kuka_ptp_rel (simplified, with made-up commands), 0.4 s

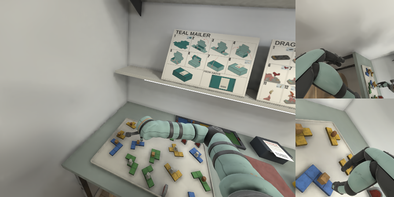R joints 54 66 -43 124 79 -122 133, 508 -272 59, 1 0 -100, 84 -54 1, 17, tips 13 19 105, 13 60 106, 6 37 62. L joints -58 9 37 137 154 -80 46, 164 295 114, 35 -92 15, -85 -24 47, 81, tips 13 10 103, 18 -89 104, 3 -90 105. Torso joints 166. Base. Head -33 18. Camera 194 -50 526, 71 -51 -49, -52 -84 12

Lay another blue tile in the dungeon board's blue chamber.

R: PTP_REL {A1 1.71, A2 -3.78, A3 -2.78, A4 -1.22, A5 0.22, A6 -3.72, A7 4.68}
R: GRIP(16.3)
